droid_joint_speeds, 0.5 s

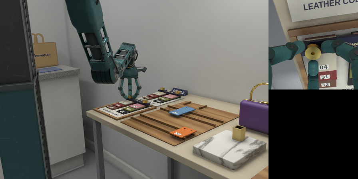R joints -56 21 88 12 -70 162, 330 411 843, 0 0 -100, -28 -96 0, 31, tips 0 -24 152, 20 12 152, -21 12 152. Torso joints 695. Base. Camera 4 -830 1193, 26 93 -24, 96 -28 -4

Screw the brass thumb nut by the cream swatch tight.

[0.18, 0.28, -0.47, 0.87, -0.72, -1.77, 0.77, 0.000, -0.002, 0.000, 0.002, -0.001, 0.000, 0.000, 0.000, 0.000, 0.000, 0.000, 0.000, 0.000]
